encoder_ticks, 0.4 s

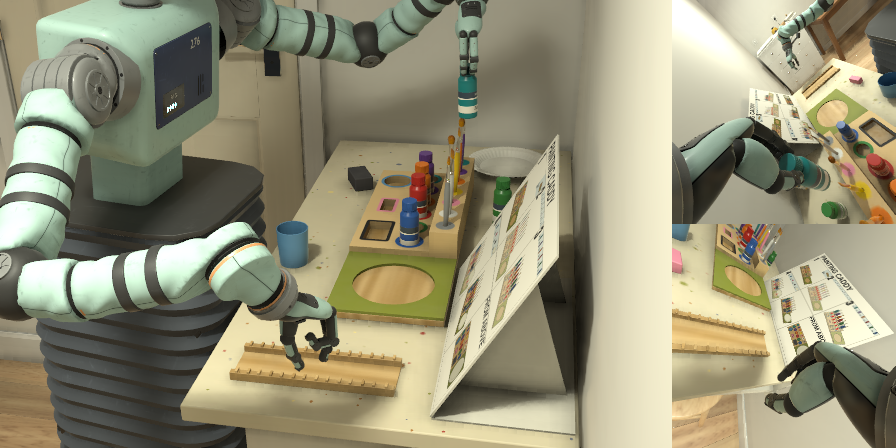R joints 15 57 -1 100 106 -88 -12, 453 -360 121, 0 0 -100, 63 77 0, 12, tips 13 22 104, 13 56 106, 5 36 62. L joints 50 52 2 91 140 -136 13, 493 307 320, 0 0 -100, -32 95 0, 20, tips 13 -20 105, 18 -53 106, 3 -53 105. Torso joints 269. Base. Camera 843 -1239 780, -33 84 -44, 94 35 -3
2223,2691,2037,3189,3254,1052,1914,12,13,22,104,13,56,106,5,36,62,2619,2643,2065,3078,3638,499,2194,20,13,-20,105,18,-53,106,3,-53,105,269,0,0,2048

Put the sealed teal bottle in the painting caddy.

2224,2691,2037,3188,3254,1052,1914,11,13,22,105,12,56,106,5,37,63,2427,2754,2228,3159,3696,513,2207,5,14,-32,102,17,-44,103,3,-50,104,268,0,0,2048
